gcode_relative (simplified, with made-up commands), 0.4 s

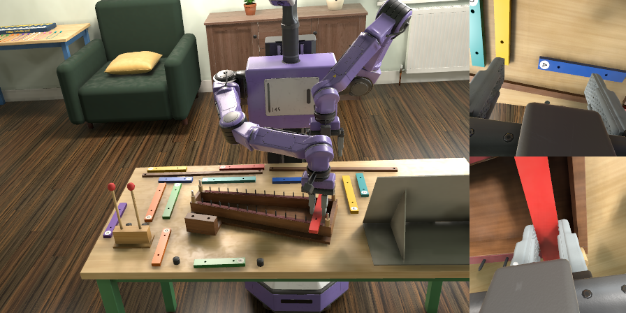R 560 70 74, -1 0 -100, 22 98 0, 25. L 334 104 152, 0 0 -100, 0 -100 0, 94. Base. Camera 1738 -13 913, -87 -12 -48, -9 99 -8

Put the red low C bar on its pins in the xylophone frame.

T1 G91 G1 X0.2 Y-0.1 Z-0.6 A0.2 B-0.4 C-0.1 S15.1
